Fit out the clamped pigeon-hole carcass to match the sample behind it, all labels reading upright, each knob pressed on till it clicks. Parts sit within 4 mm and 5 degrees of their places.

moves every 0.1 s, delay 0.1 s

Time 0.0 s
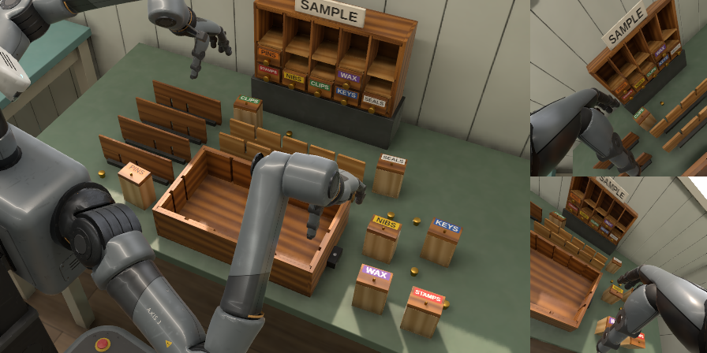C547 R523716430500600501557499582096t517487622i529606624m506607625r482607621e471727355 L462713545499600500444500417096t517513622i529394623m506393625r482393621e361680542

hold
R500501505500502500500
R499504514500504500500
R499507525499507500500
R499510535499510500500
R499512541500512499500
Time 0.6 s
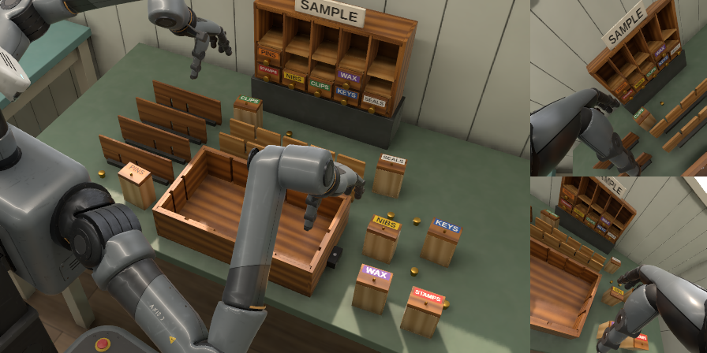C547 R522718437500600500563500578096t517487622i529606623m506607625r482607621e472725356 L462713544499600500444500417096t517513622i529394623m506393625r482393621e361680542

R499512542500512499500
R499510535500510499500
R499506525500508499500
R500503514
R500501505501502500500
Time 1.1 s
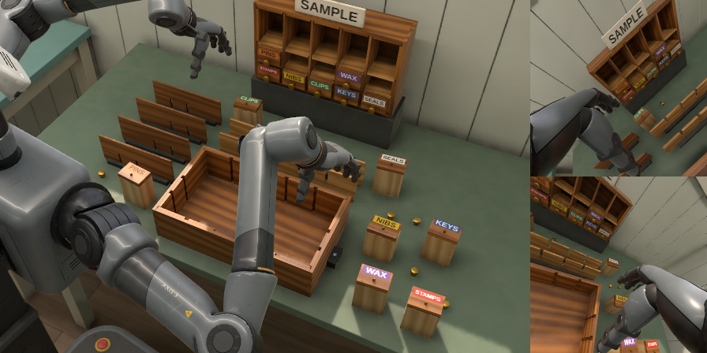C547 R522723455500600499576501565096t517487622i529606623m506607625r482607621e480713360 L462713545499600500444500417096t517513622i529394623m506393625r482393621e361680542

hold
hold
R500500500
L500500500
L501501497498500499500
L503502493495499497500
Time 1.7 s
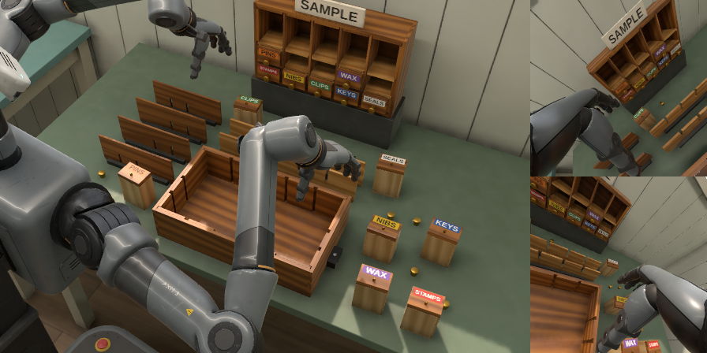C547 R522723456500600500577500564096t517487622i529606623m506607625r482607621e480712361 L462713544499600500444499417096t517513622i529394623m506393625r482393621e361680542

L506503488491498494500e498502501
L508503484487497492500e498501501
L510503479484496491500e497504502
L512502475480495489500e496507503
L513499471476494488500e496507503
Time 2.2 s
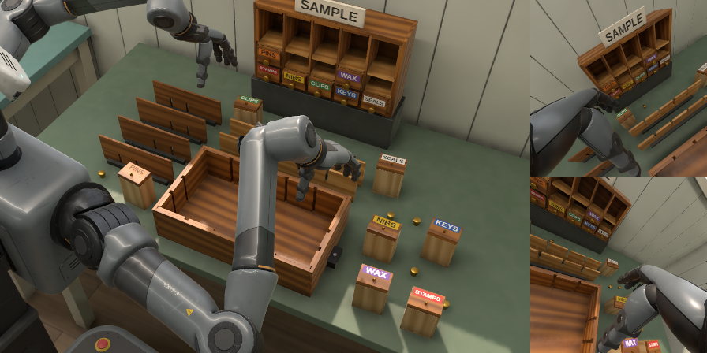C547 R522723456500600500577500564096t517487622i529606623m506607625r482607621e480712361 L467715535513597478447488416096t517513622i529394623m506393625r482393621e361682543

L514496469471491487500e496507503
L515491467466489487500e495508503
L515485468462486487500e496510503
L515478471457484488500e494511504
L516471475452481489500e493511504
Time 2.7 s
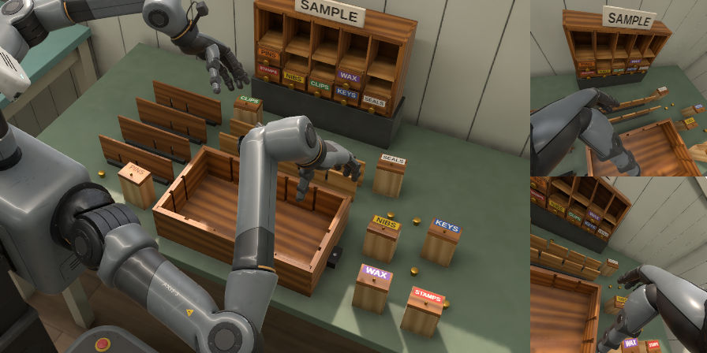C547 R522723456500600500576500564096t517487622i529606623m506607625r482607621e480713361 L475710518539568438456455422096t517513622i529394623m506393625r482393621e359686545

L515466484448479491500e493513504
L515463495444477494500e492514504
L514461507440476496500e491514504
L513462521436475499500e490515504
L511467535432474501500e492516503
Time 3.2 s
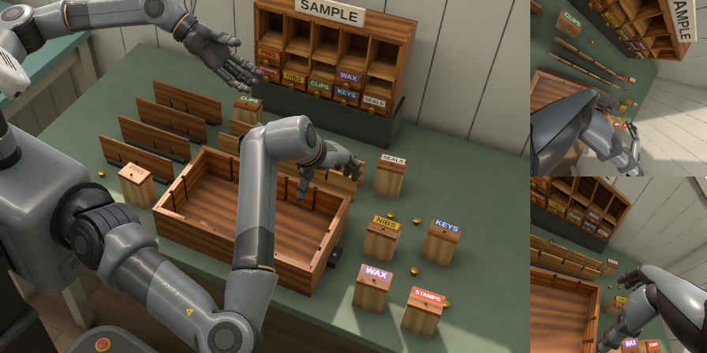C547 R522723456500600500576500564096t517487622i529606623m506607625r482607621e480712361 L485689512574491433469407479096t517513622i529394623m506393625r482393621e356692546

L508473544428475503500e491519503
L502479545424479504500e490522503
L496485543421484505500e491527502
L492495542418487506500e489528501
L489507541417489506500
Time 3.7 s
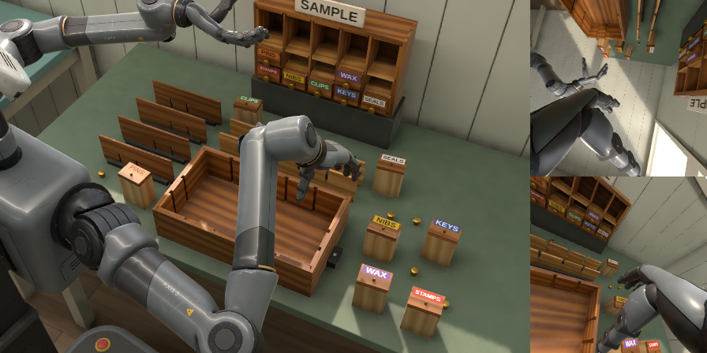C547 R522723456500600500576500564096t517487622i529606623m506607625r482607621e480713361 L488674538590464524462461584096t517513622i529394623m506393625r482393621e351702548

L487521539417491508500
L488532534418493509500
L495540525423491511500
L507542513436486515500
L516540503452483519500
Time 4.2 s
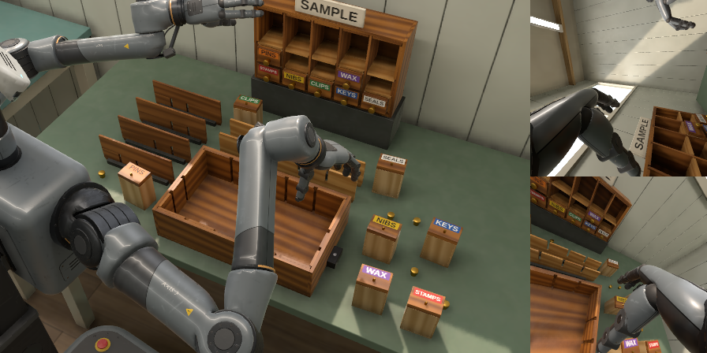C547 R522723456500600500576500564096t517487622i529606623m506607625r482607621e480713361 L483692556581542540443569544096t517513622i529394623m506393625r482393621e346714547

L517538497462482520500e524488498
L511536494468481519500e523484498
L505534494472479519500e522483497
L499531493476479518500e521482497
L496528492480479517500e518482496
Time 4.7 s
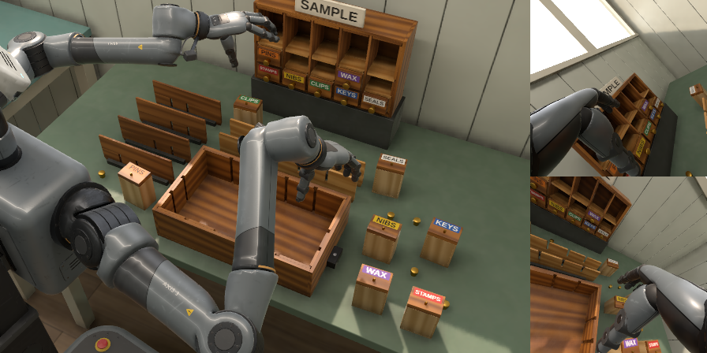C547 R522723456500600500577500564096t517487622i529606623m506607625r482607621e480712361 L488714554547586520417550475096t517513622i529394623m506393625r482393621e357709546

L493525492483478516500e519485495
Re500500500 L490521492486479514500e517486495
L488518493490480513500e515487496
L488514494492482512500e514488495
L488511495494484510500e511488495
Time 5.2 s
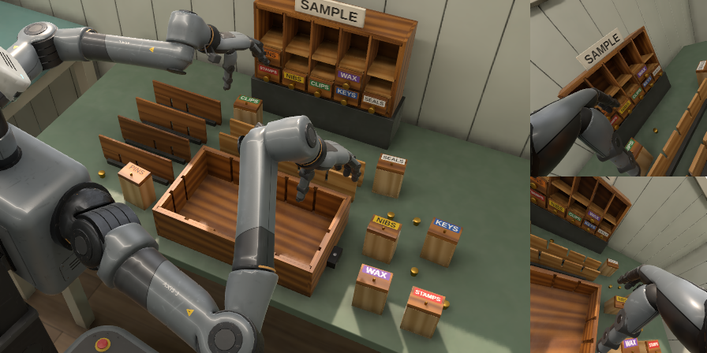C547 R522723456500600500576500564096t517487622i529606623m506607625r482607621e480713361 L482726550517598506427517434096t517513622i529394623m506393625r482393621e366701544

Re499497499 L488508495496486509500e509490495
L489506497497488508500e508492496
L492504497498490506500e508493496
L493504498499493504500e504496498
L496500498500496503500
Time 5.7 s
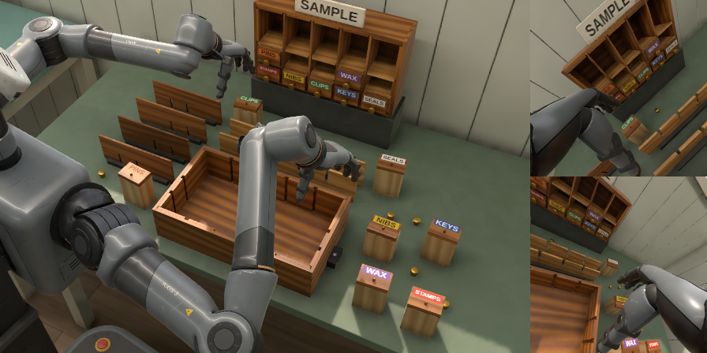C547 R522723456500600500577500564096t517487622i529606623m506607625r482607621e480712361 L476730547503600502443503418096t517513622i529394623m506393625r482393621e370697542

hold
hold
L500501501500500500500
hold
L499500500
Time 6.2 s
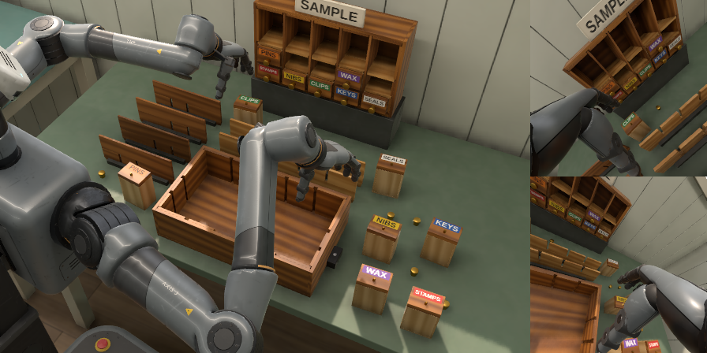C547 R522723456500600500576500564096t517487622i529606623m506607625r482607621e480712361 L475731547501600502445502417096t517513622i529394623m506393625r482393621e371696541

hold
Lr501508501
L500500500r503537497
Lr505563472
Lr504555452
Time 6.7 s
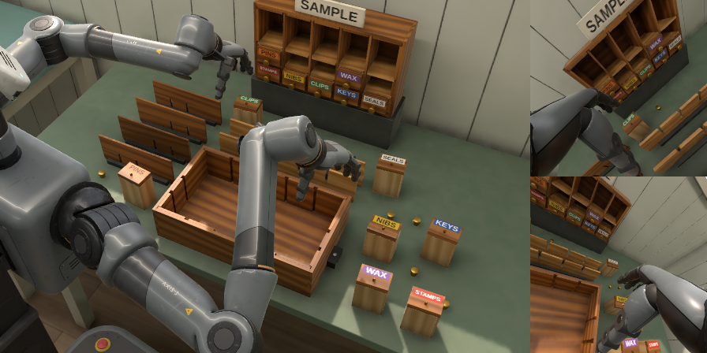C547 R522723456500600500577500564096t517487622i529606623m506607625r482607621e480712361 L475731547501600502445502417096t517513622i529394623m506393625r484416621e371696541

Lr502530453
hold
hold
Lr500500495
B498500496
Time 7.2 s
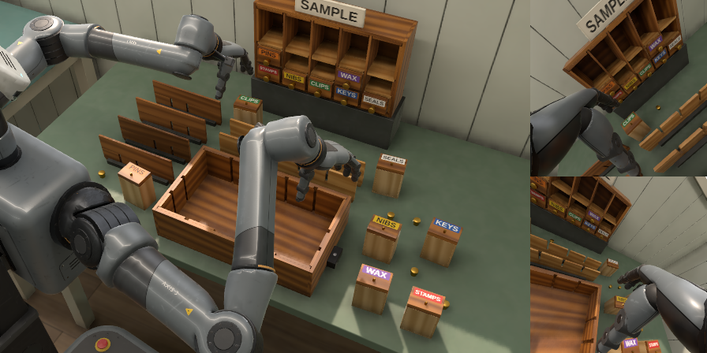C547 R522723456500600500577500564096t517487622i529606623m506607625r482607621e480712361 L475731547501600502445502417096t517513622i529394623m506393625r487460571e371696541

B494500484
B487500466
R499499496 L500498496 B481501449
R499499494 B477501437
L500498496 B475502432
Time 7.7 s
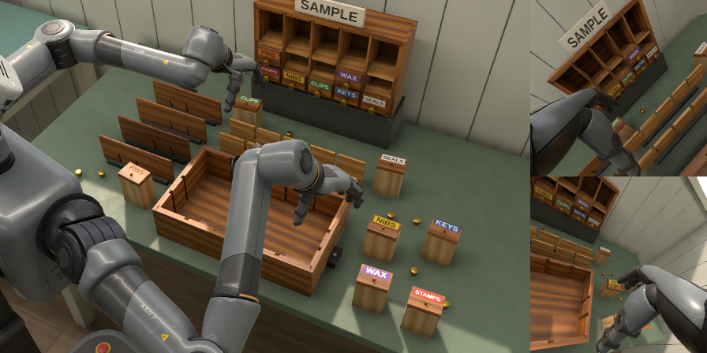C547 R521723435500600500583500556096t517487622i529606623m506607625r482607621e471712347 L484731530501600501436501423096t517513622i529394623m506393625r487460567e378696537

L500500500 B474502434
B476501439
B480501451
B486501463
B492500479
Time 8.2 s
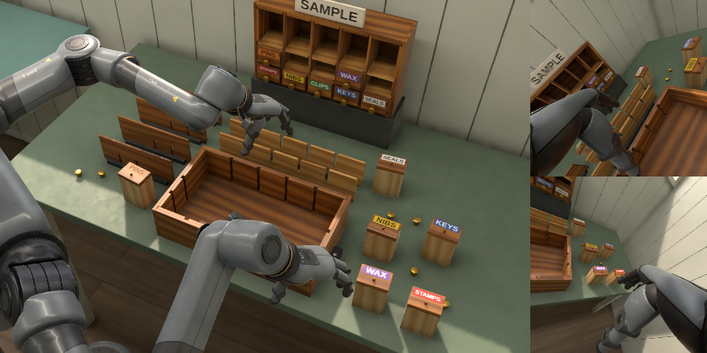C547 R510723391500600500593500536096t517487622i529606623m506607625r482607621e441712317 L496730492501600502421502439096t517513622i529394623m506393625r487460567e395696522

R502501503 L501501503
R502501504 L500501504
hold
hold
R499499499
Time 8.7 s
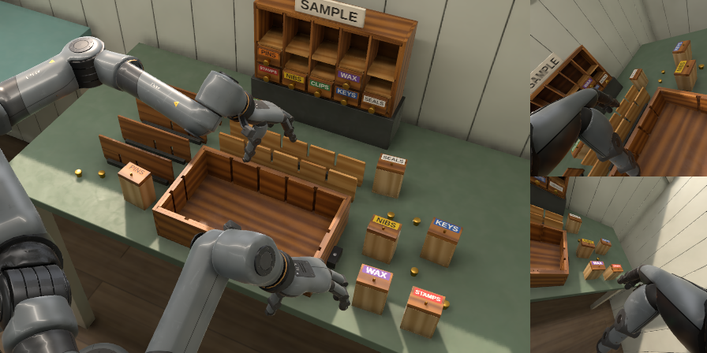C547 R509723388500600500594500534096t517487622i529606623m506607625r482607621e436712313 L497731490501600501419502441096t517513622i529394623m506393625r487460567e397696520

hold
hold
hold
hold
hold
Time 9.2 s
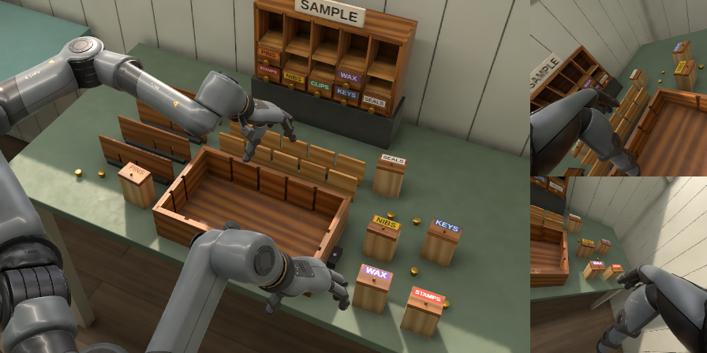C547 R509723388500600500594500534096t517487622i529606623m506607625r482607621e437712313 L497731490501600501419502441096t517513622i529394623m506393625r487460567e397696520

L503505508500498500500t500495502i499505501m500506500
L507512518500495500500t500489502i499511501m500511500
L512520529501491499500t500489502i499511501m500512500
L515524536501489499500t500490500i499512500m500512500
L516527539501488499500t500490500i499512500m500512500
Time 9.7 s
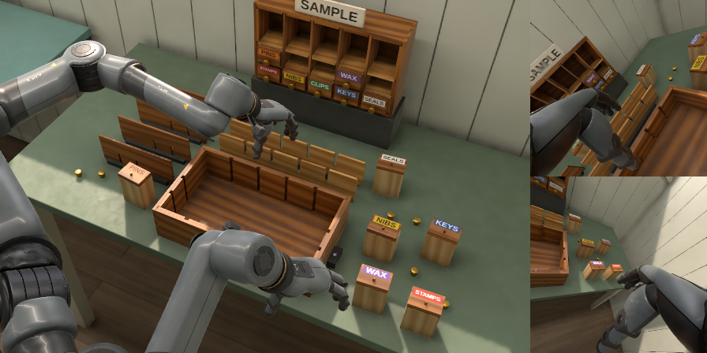C547 R509723388500600500594500534096t517487622i529606623m506607625r482607621e437712313 L501737499501600502425503434081t517503624i528405625m506404625r487460567e398698520

L517527539501488499500t500490500i499511500m500512500
L517527539501488498500t500488500i499511500m500512500
L517527540502488498500t500489500i499512500m500512500e512509485
L516527540502488498500t500490500i499512500m500512500
L515525537501489498500t500491500i499512500m500512500
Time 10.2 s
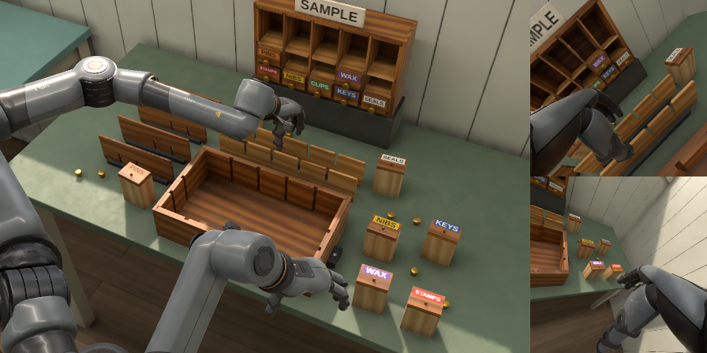C547 R509723388500600500594500534096t517487622i529606623m506607625r482607621e436712313 L510751520502600504442505419047t517487624i526423625m506423625r487460567e402704514

L512521530501491499500t500491500i499506500m500510500
L509514520501494499500t500490500i499506500m500505500
L505506510t500498499i500503499
L502501503501499499500t501487497i499510498m500507498r500499498
Lt500497500i500501500m500502500r500500499
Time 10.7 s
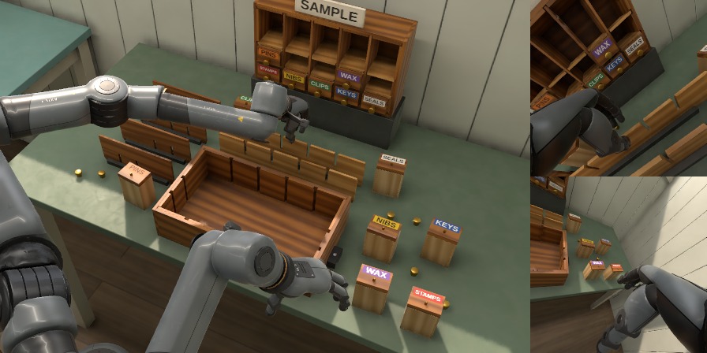C547 R509723388500600500594500534096t517487622i529606623m506607625r482607621e436711313 L514759532502600505452506413026t517476624i525434625m506433625r487460567e409709502

Lt500491498i500503499m500504498r500500499
L500501500t499503501i500499501m500500501r500500501
L500507499t499498501i500503501m500504501
L499513499501500499500i500502501m500503501
L499518499t500497500i500505500m500505500
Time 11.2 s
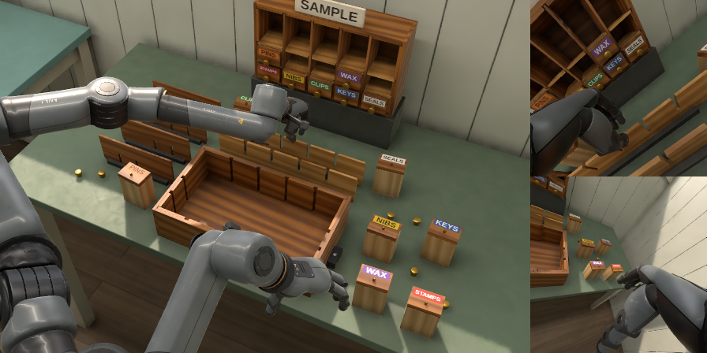C547 R509723388500600500594500534096t517487622i529606623m506607625r482607621e436711313 L514761531503600506452507413015t517470623i525438625m506439625r487460567e409709502

L500520501t500495500i499506500m500505500
L500516500t500495500i499506500m500505500
L500509500i499506500m500505500
L500504500t500495500i500505500m500505500
Lt501496499i500503499m500501499
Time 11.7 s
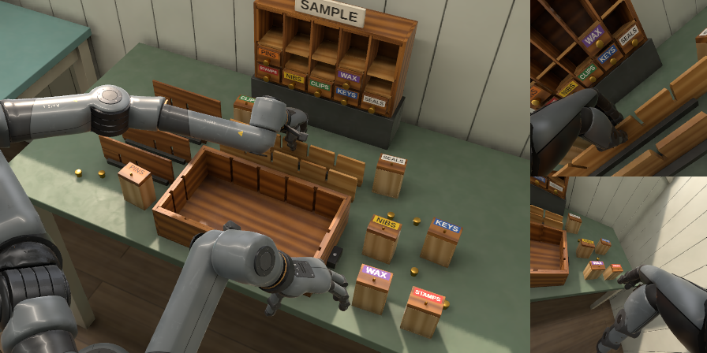C547 R509723388500600500594500534096t517487622i529606623m506607625r482607621e436711313 L514769532504600507452508413004t517465624i524445625m506445625r487460567e409714500

Lt501490496i500505497m500503497r500500497
Lt502484494i499508496m500506496
Lr500500497
Li499509497r500500497
Lr500500497
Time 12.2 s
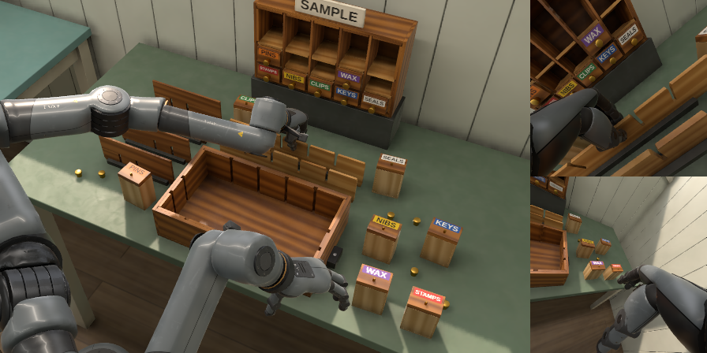C547 R509723388500600500594500534096t517487622i529606623m506607625r482607621e436711313 L514769532504600507452508413001t517463623i524446625m506446624r487460564e409714500

Lr500500497
Lr500500497
L499499501
Lr500499497
hold
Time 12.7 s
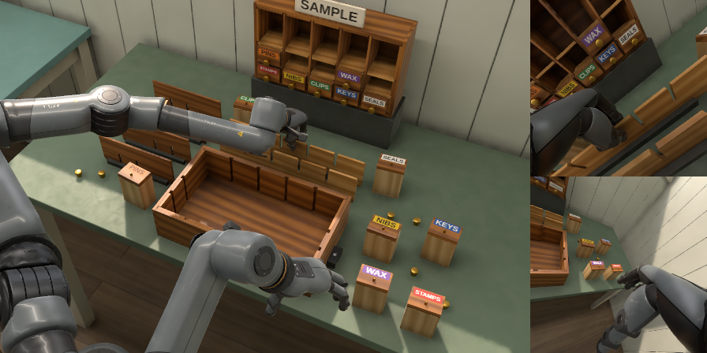C547 R509723388500600500594500534096t517487622i529606623m506607625r482607621e436711313 L514769532504600507452508413001t517464623i524446625m506446624r487460559e409714500

hold
Lr500499499
L500497500
L500488500
L499475499
L497461494e495479516
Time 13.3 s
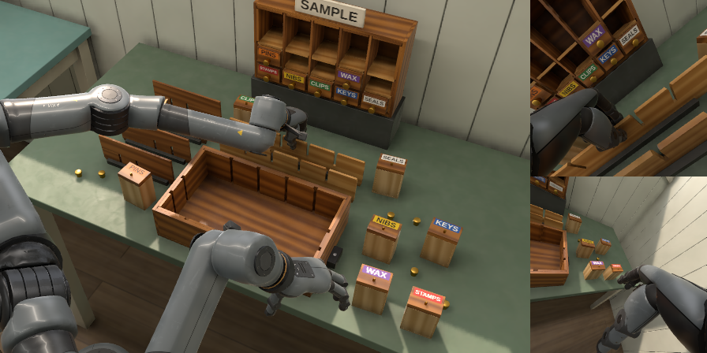C547 R509723388500600500594500534096t517487622i529606623m506607625r482607621e436711313 L514767532504600507452508413001t517464623i524446625m506446624r487458557e409713501

L494451488
L490450481
L487454474
L483465465
L479478457e492489513
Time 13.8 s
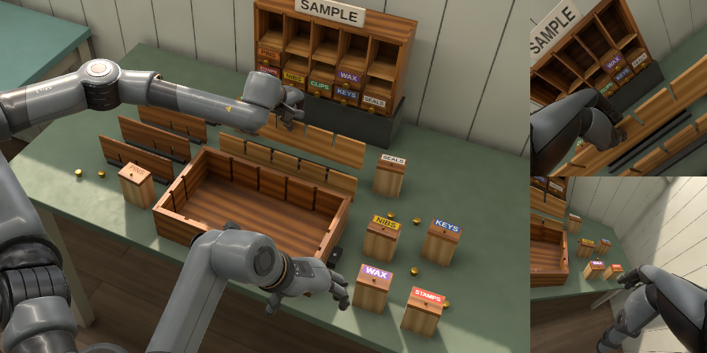C547 R509723388500600500594500534096t517487622i529606623m506607625r482607621e437712313 L511746526504600507452508413001t517464623i524446625m506446624r487458557e405702510

L476490453e493494510
L475497451e496500505
L475500450e499502501
L476500450e503501498
L476500450e505501495
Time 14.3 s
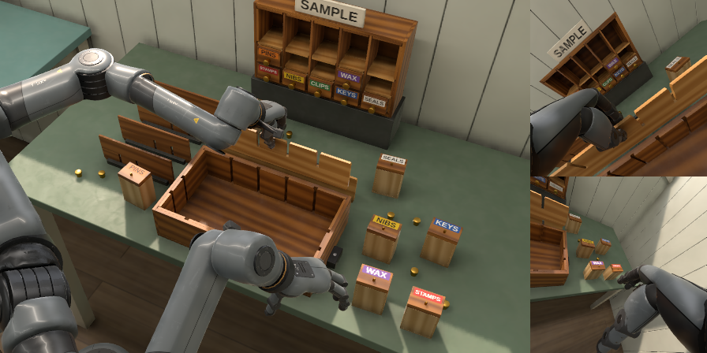C547 R509723388500600500594500534096t517487622i529606623m506607625r482607621e437712313 L498738499505600507452508413001t517464623i524446625m506446624r487458557e402700515

L477500452
L482500462
L487500473e505496494
L493500486e503494497
L497500496e501497500
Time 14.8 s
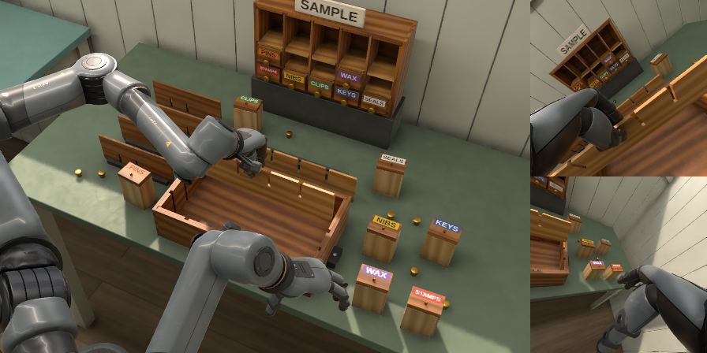C547 R509723387500600500594500534096t517487622i529606623m506607625r482607621e437712313 L488738479504600507452508413001t517464623i524446625m506446624r487458557e404700512

Le500499500
L500500500
L500500500
L500506499499500501500
L500512500
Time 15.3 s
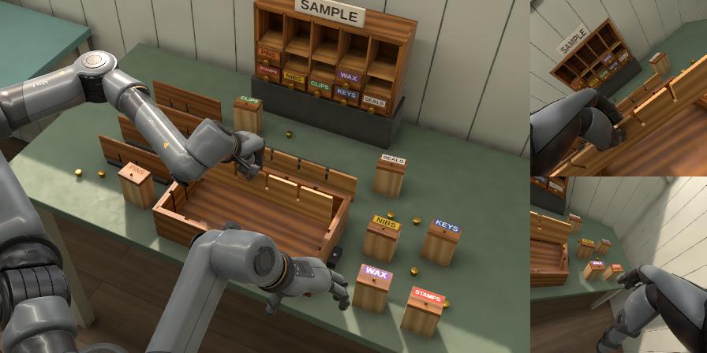C547 R509723388500600500594500534096t517487622i529606623m506607625r482607621e437712313 L487739477504600507452508413001t517464623i524446625m506446624r487458557e404699512

L500514500499499501500
L500513500
L500511500
L500509500
L500505500
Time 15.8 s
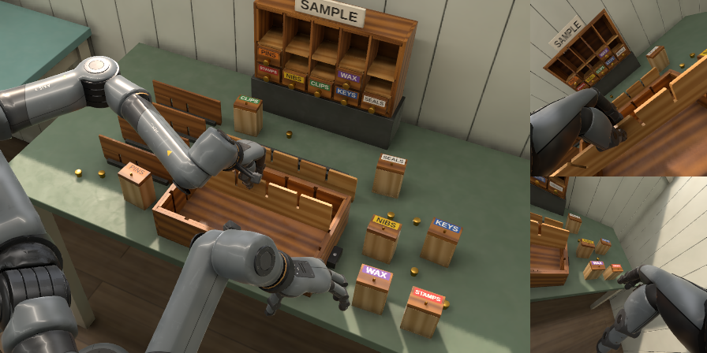C547 R509723388500600500594500534096t517487622i529606623m506607625r482607621e437712313 L487745477502600505453506412001t517464623i524446625m506446624r487458557e404703511

hold
hold
hold
L500502500500500499500
L500505500500500498500
L500512500
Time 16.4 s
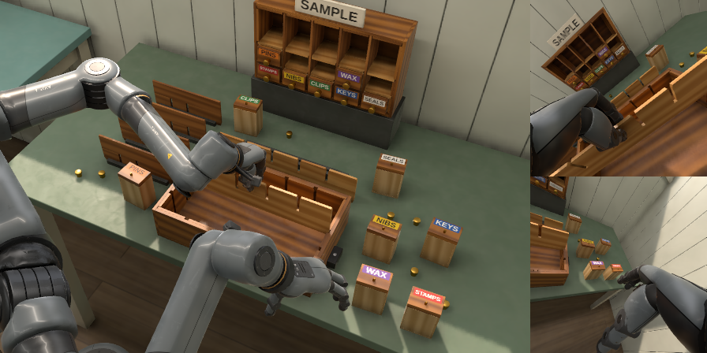C547 R509723388500600500594500534096t517487622i529606623m506607625r482607621e437712313 L488747477503600505453506412001t517464623i524446625m506446624r487458557e404704511

L500517500
L500520500
L500519500
L501512499
hold
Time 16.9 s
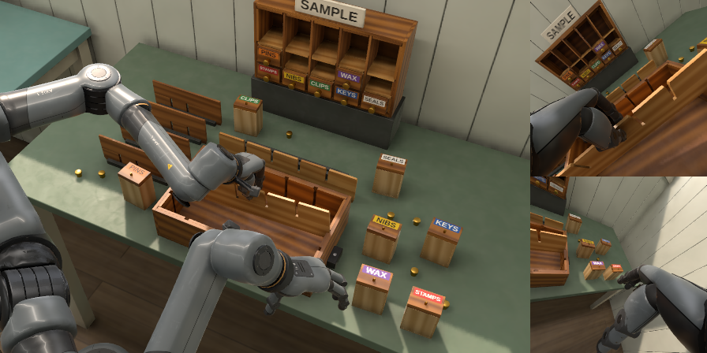C547 R509723388500600500594500534096t517487622i529606623m506607625r482607621e437712313 L487755477504600506453507412001t516463623i524446625m506446624r487458557e404708511

hold
Li499510496r500499499
Lt503489497i499507497m500504498
L501503499t501496499i500502499m500501499r500501500e500498500
L501501499t500501500i500499500m500499500r500501501e502496499
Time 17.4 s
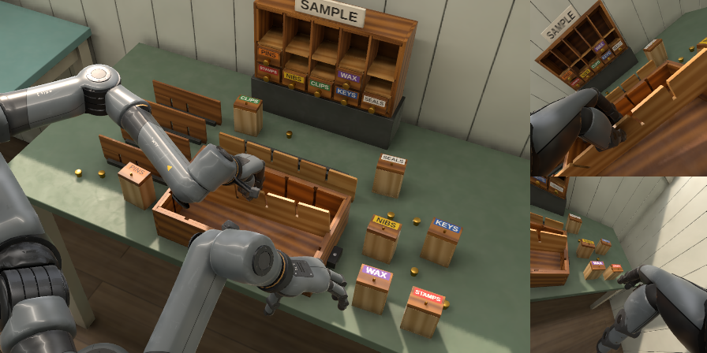C547 R509723388500600500594500534096t517487622i529606623m506607625r482607621e437712313 L487756477505600506453507412001t515463623i524446625m506446624r486457556e404708511

L501500499t500501500i500499500m500499500
Lt500502500i500498500m500498500
Lt500502500i500498500m500498500
Lt500506500i501493500m500493500r500500501
L499499501t501506500i501491499m500492500r500501505
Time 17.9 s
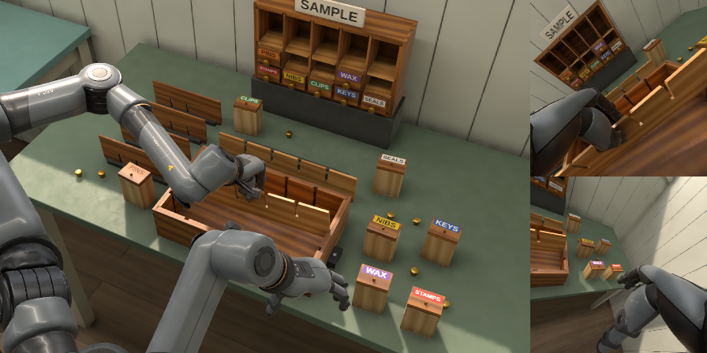C547 R509723388500600500594500534096t517487622i529606623m506607625r482607621e437712313 L488756477504600505453507412006t515466623i524443625m506443624r487458557e404707511

R500500501 L500500501t501504500r500501505
Lt501502500i500496500r500501506
L500500500r500501505
L499492500
L499482500
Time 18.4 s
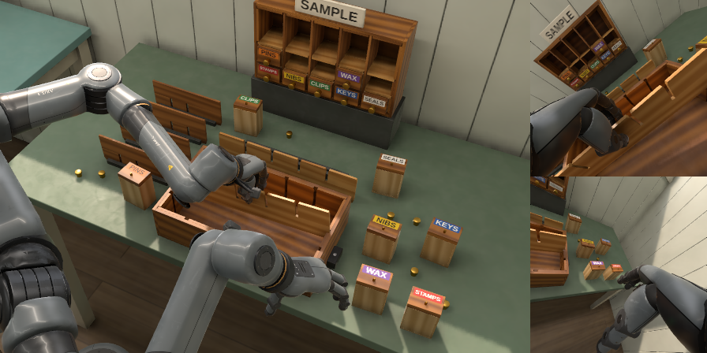C547 R509723388500600500594500534096t517487622i529606623m506607625r482607621e437712313 L488756477504600505453507412020t516471623i525434625m506435624r487459564e404707511

L499475501r500500501
L500472500500500501500t501499500i500502500m500501500r500500501
L508477496t501496500i499506500m500504500
R500500499 L519484490
L528493484t500496500i499506499m500504500e518490472
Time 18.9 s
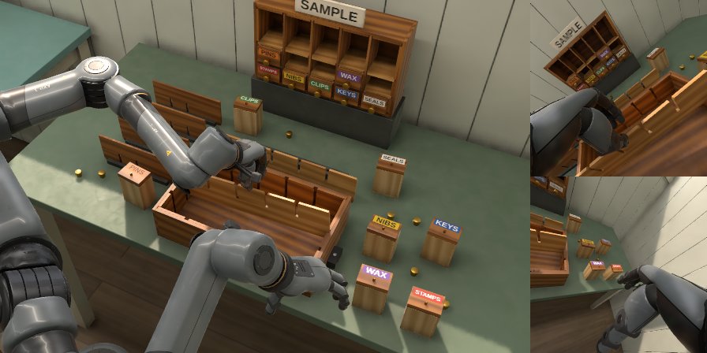C547 R509723388500600500594500534096t517487622i529606623m506607625r482607621e437712313 L489744477503600505453506412018t517470623i525436625m506436624r487460567e405702510

L534497482t500497500i499506499m500504500
L535500482t500497500i499505500m500504500
L532502483t500497500m500505500
L521506489t500496500i500504500m500505500
L510511495i500504500m500505500
